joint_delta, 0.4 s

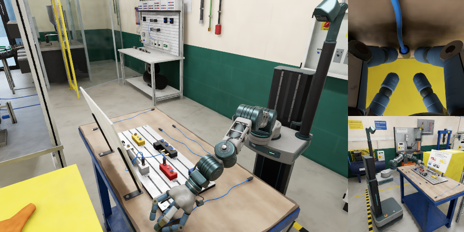R joints -11 0 59 58 21 15 -32, 919 39 32, 73 -22 -65, 64 54 54, 40, tips 0 -29 157, 29 0 158, 0 29 157, -29 0 157. Torso joints 536. Base. Camera 1248 473 706, -61 -66 -43, -73 68 -1

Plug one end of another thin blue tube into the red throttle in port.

R500500508510498483507491t500506498i491500497m500492497r509500497 B500500500
